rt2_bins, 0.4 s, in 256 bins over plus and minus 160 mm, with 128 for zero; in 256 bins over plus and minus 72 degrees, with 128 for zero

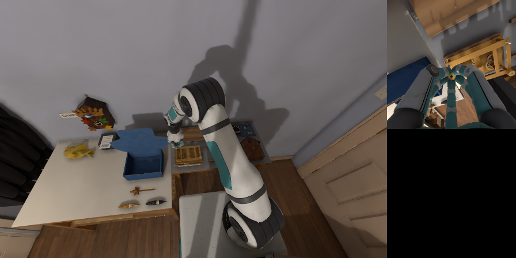R 552 230 1006, 0 0 -100, -98 -20 0, 12, tips 0 -14 147, 14 -5 147, 9 11 146, -8 11 147, -13 -4 146. Base. Camera 18 181 1829, 62 -7 -78, -11 -99 0

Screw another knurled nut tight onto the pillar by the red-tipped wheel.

0 129 133 126 128 128 133 255 128 128 128 128 128 128 128 128 128 128 128 128 129 127 128 128 128 128
